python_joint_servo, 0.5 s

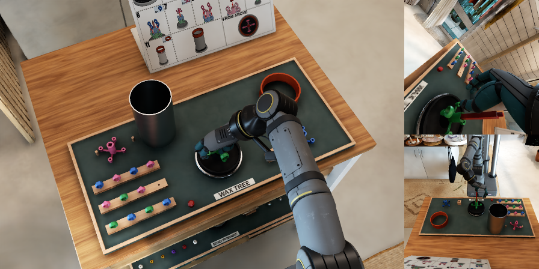R joints 6 2 -9 97 43 76 -104, 466 23 124, 17 2 -98, 22 97 6, 24, tips 13 21 105, 20 58 106, 5 58 106. Torso joints 425. Base. Camera 103 209 968, 43 -19 -88, -41 -91 -1
arm.servo_j([0.104, 0.041, -0.149, 1.694, 0.747, 1.329, -1.816])
arm.gripper.move(0.024)
arm.move_thumb(0.013, 0.021, 0.105)
arm.move_index(0.020, 0.058, 0.106)
arm.move_middle(0.005, 0.058, 0.106)
torso.move(0.425)
base.move(0.000, 0.000, 0.000)

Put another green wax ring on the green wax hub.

arm.servo_j([-0.092, 0.010, 0.020, 1.819, 0.685, 1.098, -1.495])
arm.gripper.move(0.027)
arm.move_thumb(0.013, 0.020, 0.105)
arm.move_index(0.020, 0.059, 0.106)
arm.move_middle(0.005, 0.059, 0.106)
